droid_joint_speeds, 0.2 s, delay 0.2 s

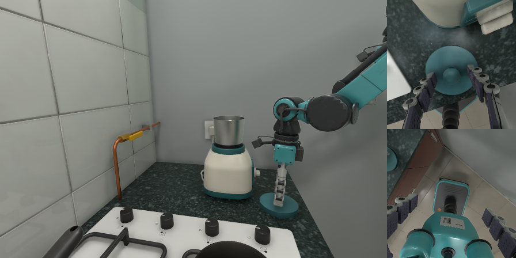R joints -33 7 91 0 90 33, 424 80 300, 0 0 -100, 0 -100 0, 116. L joints 27 22 137 -2 87 28, 449 397 43, 3 4 -100, 82 -57 0, 60. Torso joints 175. Camera -31 744 361, 96 -18 -20, -19 -98 -3

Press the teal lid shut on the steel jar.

[0.00, 0.00, 0.00, 0.00, 0.00, 0.00, 0.00, 0.00, 0.00, -0.01, 0.00, 0.00, 0.00, 0.82, 0.000]
